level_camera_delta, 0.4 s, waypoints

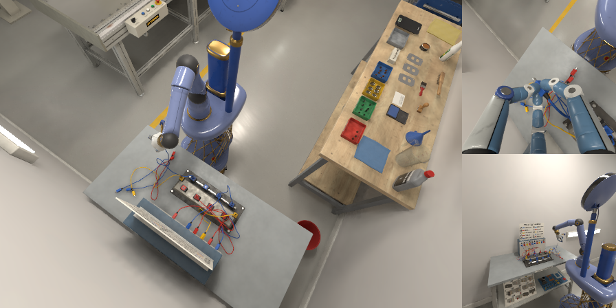R -312 1045 481, -46 82 34, 77 55 -32, 4, tips 0 -6 143, 12 4 146, -11 4 146. Base. Camera 1315, 7 92 38, 100 -7 0

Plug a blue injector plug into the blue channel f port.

R548473417502454501509t500511494i470491479m530490479 B500500500
